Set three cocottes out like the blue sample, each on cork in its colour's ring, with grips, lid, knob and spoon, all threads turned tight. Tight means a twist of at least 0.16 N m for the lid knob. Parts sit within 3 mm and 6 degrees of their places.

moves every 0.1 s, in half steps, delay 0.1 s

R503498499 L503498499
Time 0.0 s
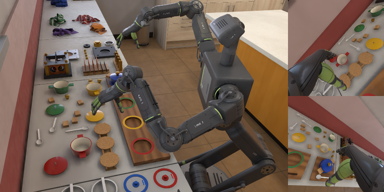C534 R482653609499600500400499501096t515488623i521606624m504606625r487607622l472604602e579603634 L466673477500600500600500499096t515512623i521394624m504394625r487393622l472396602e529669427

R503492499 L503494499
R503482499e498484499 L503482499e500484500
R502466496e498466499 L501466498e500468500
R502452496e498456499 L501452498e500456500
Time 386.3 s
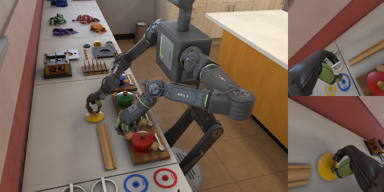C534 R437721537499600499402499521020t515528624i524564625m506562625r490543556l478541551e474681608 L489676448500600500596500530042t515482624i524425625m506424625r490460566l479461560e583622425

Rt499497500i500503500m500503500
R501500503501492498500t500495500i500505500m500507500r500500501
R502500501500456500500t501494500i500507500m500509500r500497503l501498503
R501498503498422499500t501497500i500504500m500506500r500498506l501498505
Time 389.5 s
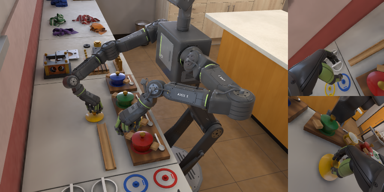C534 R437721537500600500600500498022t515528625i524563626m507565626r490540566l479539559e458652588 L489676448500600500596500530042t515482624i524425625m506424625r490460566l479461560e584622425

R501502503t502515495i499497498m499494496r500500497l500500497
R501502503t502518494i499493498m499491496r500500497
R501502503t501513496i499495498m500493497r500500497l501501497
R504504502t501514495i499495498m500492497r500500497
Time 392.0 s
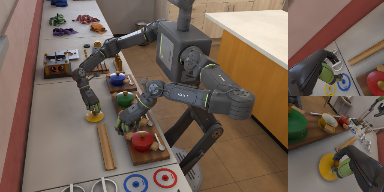C534 R437721537500600500562500422020t515530623i523564624m507566625r489543556l478542550e458657615 L489676448500600500596500530042t515482624i524425625m506424625r490460566l479461560e584622425

R500506504500588500500
R499506506500594500500
R501506507500592500500
R502506505502592501500
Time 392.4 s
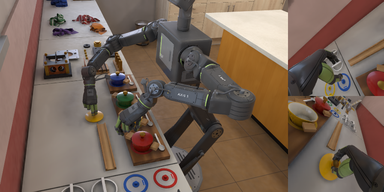C534 R437721537500600501499501400020t515530623i523564624m507566625r489543556l478542550e461657630 L489676448500600500596500530042t515482624i524425625m506424625r490460566l479461560e583622425

R504506506502594501500
R504506506500596500500
R502506505500594500500
R502506505502594501500
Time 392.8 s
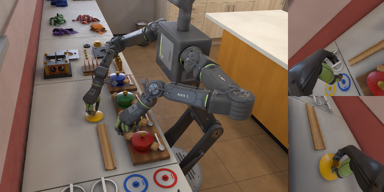C534 R437721537500600500436500423020t514530623i523564624m507566625r489543556l478542550e466666630 L489676448500600500596500530042t515482624i524425625m506424625r490460566l479461560e583622425

R502506505502596501500
R502506505502594501500
R502506505502594501500
R501506507503594499500
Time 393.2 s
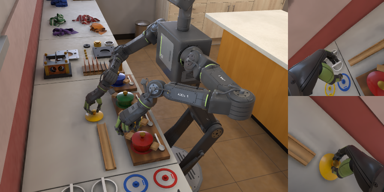C534 R437721537500600499403500474020t515530623i523564624m507566625r489543556l478542550e470674621 L489676448500600500596500530042t515482624i524425625m506424625r490460566l479461560e583622425

R503506508503566499500
R504506506502528501500
hold
R504506506501502498500
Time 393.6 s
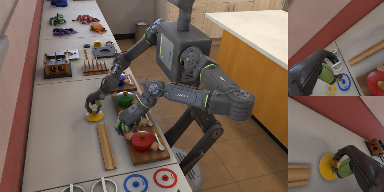C534 R437722537499600499402500521020t515530623i523564624m507566625r489543556l478542550e473680609 L489676448500600500596500530042t515482624i524425625m506424625r490460566l479461560e583622425

hold
hold
R503500503t500510497i500496499m499494498
R505500504t500502500i500499500m500499500
R505502504501500498500t500498500i500502500m500502500
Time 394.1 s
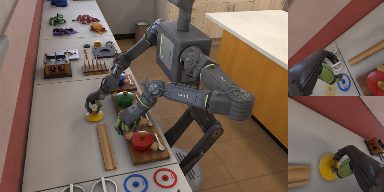C534 R437721537500600500402500521020t515530624i523564624m506566625r489543556l478542550e473680608 L489676448500600500596500530042t515482624i524425625m506424625r490460566l479461560e583622425

R505502504501494498500t500496500i500504500m500503500
R503500503501460498500m500503500
R501498503500424500500
R500498504498408499500t500498500r500500501e481462581
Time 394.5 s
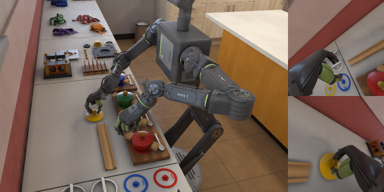C534 R437722538501600501400501501028t515526624i524568624m506570625r489543556l478542550e472678616 L489676448500600500596500529042t515482624i524425625m506424625r490460566l479461560e583622425

R501498503498404499500t500498500i500501500r501497503l500499501
R501496503498404499500t500497501i500502501r500498506l501498505
R502496501498404499500i500502501r500499504l501497505
R500494500496410498500m500501500r500500506l501499505e475442537
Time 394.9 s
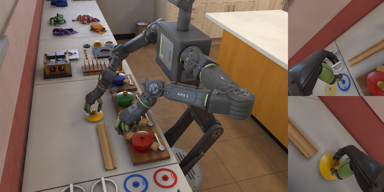C534 R438722538500600502418502442031t514524624i524569625m506571625r490540559l478541552e469671628 L489676448500600500596500529042t515482624i524425625m506424625r490460566l479461560e583622425

R499496502496416498500i500501500r500501504l500500504e468436519
R498496504498422499500t501500500l500500504
R498494504498428499500r500500502l500500502
R499494502496430498500
